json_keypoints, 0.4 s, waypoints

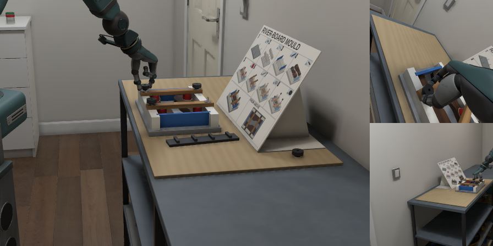R 463 -348 967, 0 0 -100, 74 -67 0, 13, tips 15 27 124, 15 65 125, 7 45 62. Base. Camera -1094 -649 1405, 94 10 -34, 12 -99 2
{"arm": {"points": [463.1, -348.3, 1087.0, 450.6, -337.0, 967.0, 475.3, -359.5, 966.9], "thumb": [14.6, 26.7, 124.2], "index": [15.3, 65.5, 124.8], "middle": [6.9, 44.8, 62.5]}, "base": [0.0, 0.0, 0.000]}

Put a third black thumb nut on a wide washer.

{"arm": {"points": [462.9, -348.2, 1086.8, 447.1, -334.0, 966.8, 478.4, -362.5, 966.8], "thumb": [14.4, 19.6, 124.3], "index": [14.9, 72.9, 125.0], "middle": [6.9, 44.3, 65.0]}}
